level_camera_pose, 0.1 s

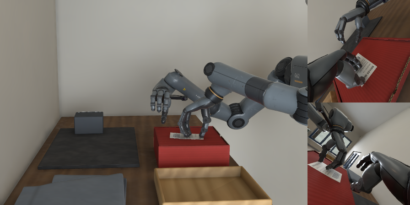R 33 305 1551, -8 68 -72, -7 -73 -68, 51, tips 17 13 124, 27 81 125, 6 81 124, -16 81 121. L 141 353 1470, -4 100 -2, 93 3 -37, 29, tips 17 -24 124, 26 -70 125, 6 -69 124, -15 -70 121. Base. Camera 454, 0 17 99, 100 0 0
R508576638492568428493427432051t500500500i500500500m500500500r500500500 L535588617496600498593503463029t500500500i500500500m500500500r500500500 B500500500

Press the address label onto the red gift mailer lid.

R508576638492569428493427432052 L535589617496600498593503463031t501502501i500501499
